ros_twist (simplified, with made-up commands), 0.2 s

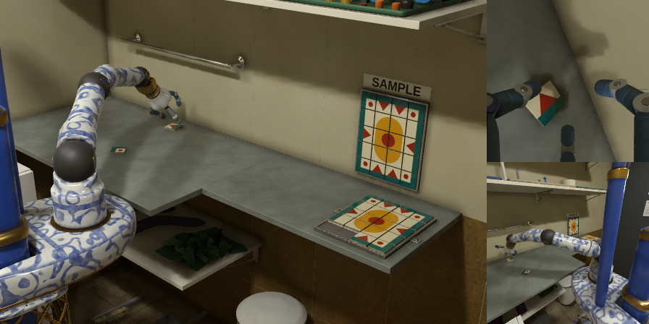R 712 455 60, 67 17 -72, 56 -75 35, 70, tips 0 -43 146, 37 22 147, -37 21 146. Base. Camera -649 -1420 838, 62 68 -39, 74 -68 1

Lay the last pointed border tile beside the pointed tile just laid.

twist: {linear: {x: 0.002, y: -0.006, z: -0.064}, angular: {x: 0.00, y: 0.01, z: -0.05}}
gripper: {position: 0.070}
thumb: {thumb_x: 0.000, thumb_y: 0.000, thumb_z: 0.000}
index: {index_x: 0.000, index_y: 0.000, index_z: 0.000}
middle: {middle_x: 0.000, middle_y: 0.000, middle_z: 0.000}
cmd_vel: {linear: {x: 0.000, y: 0.000}, angular: {z: 0.00}}
